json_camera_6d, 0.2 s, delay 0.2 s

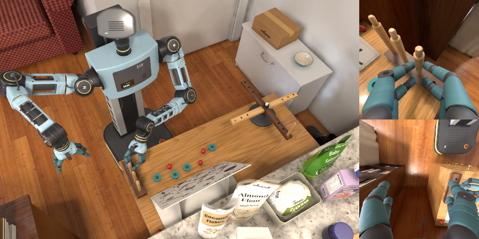R -464 174 1254, -2 54 84, 83 -46 31, 112, tips 19 -66 131, 19 66 131, -19 66 131, -19 -66 131. L -232 225 1428, -31 92 24, -91 -36 20, 13, tips 18 14 131, 19 -15 131, -19 -14 131, -19 14 131. Base. Camera 2087, 2 -54 -84
{"right": {"position": [-0.464, 0.174, 1.254], "rotation": [-0.555, -0.706, 0.440, 0.831, -0.460, 0.312], "gripper": 0.112, "thumb": [0.019, -0.066, 0.131], "index": [0.019, 0.066, 0.131], "middle": [-0.019, 0.066, 0.131], "ring": [-0.019, -0.066, 0.131]}, "left": {"position": [-0.232, 0.225, 1.428], "rotation": [-0.275, 0.154, -0.949, -0.910, -0.361, 0.205], "gripper": 0.013, "thumb": [0.018, 0.014, 0.131], "index": [0.019, -0.015, 0.131], "middle": [-0.019, -0.014, 0.131], "ring": [-0.019, 0.014, 0.131]}, "base": [0.000, 0.000, 0.000]}

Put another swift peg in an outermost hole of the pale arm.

{"right": {"position": [-0.464, 0.174, 1.254], "rotation": [-0.555, -0.706, 0.440, 0.831, -0.459, 0.313], "gripper": 0.112, "thumb": [0.019, -0.066, 0.131], "index": [0.019, 0.066, 0.131], "middle": [-0.019, 0.066, 0.131], "ring": [-0.019, -0.066, 0.131]}, "left": {"position": [-0.232, 0.221, 1.421], "rotation": [-0.275, 0.153, -0.949, -0.910, -0.361, 0.205], "gripper": 0.000, "thumb": [0.018, 0.005, 0.128], "index": [0.019, -0.002, 0.126], "middle": [-0.019, -0.004, 0.126], "ring": [-0.019, 0.004, 0.126]}, "base": [0.000, 0.000, 0.000]}
